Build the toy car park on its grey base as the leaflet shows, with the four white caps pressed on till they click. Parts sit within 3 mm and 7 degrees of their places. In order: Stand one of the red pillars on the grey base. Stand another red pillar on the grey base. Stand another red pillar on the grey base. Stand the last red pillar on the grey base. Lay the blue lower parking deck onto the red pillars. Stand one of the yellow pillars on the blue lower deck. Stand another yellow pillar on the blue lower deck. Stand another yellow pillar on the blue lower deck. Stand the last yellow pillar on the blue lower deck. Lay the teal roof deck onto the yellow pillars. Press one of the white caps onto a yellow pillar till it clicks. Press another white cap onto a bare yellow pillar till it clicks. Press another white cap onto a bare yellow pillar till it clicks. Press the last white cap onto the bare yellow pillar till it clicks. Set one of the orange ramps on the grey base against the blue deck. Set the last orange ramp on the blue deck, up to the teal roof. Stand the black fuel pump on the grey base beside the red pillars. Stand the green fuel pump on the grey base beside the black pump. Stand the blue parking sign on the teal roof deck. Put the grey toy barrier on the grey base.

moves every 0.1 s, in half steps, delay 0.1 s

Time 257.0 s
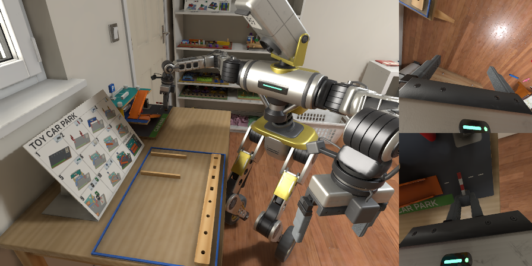C531 R453644560488599502514500599021e529583578 L561599320499600500599501512110e621559357

R500512500
R500512500
R500512500
R500510500
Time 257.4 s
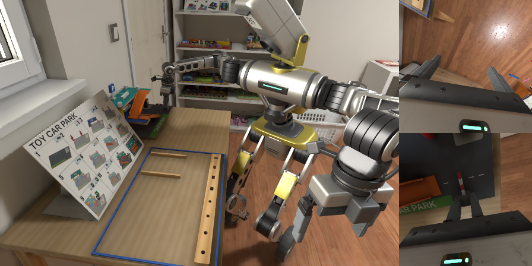C531 R453646560488599502514500599021e529583578 L561599320499600500599501512110e621559357

R500508500
hold
R500504500
hold
hold
R500500500
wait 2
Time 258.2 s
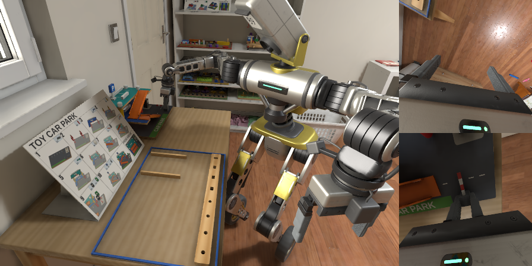C531 R453647560488599502514500599021e529583578 L561599320499600500599501512110e621559357

hold
R500500500500500500512
hold
hold
hold
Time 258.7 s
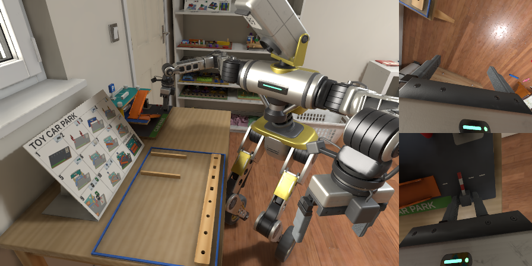C531 R453647560488599502514500599033e529583578 L561599320499600500599501512110e621559357

R500496500
R500482500
R501462498
R504442496
R513428493e508486502
